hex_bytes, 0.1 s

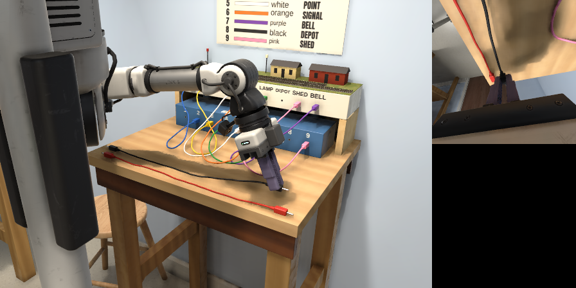R 124 360 667, 36 91 -20, 50 -1 87, 11. Base. Camera 407, 0 38 92, 100 -1 0

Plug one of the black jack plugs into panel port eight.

7BF82977A79C804727FFF800800800
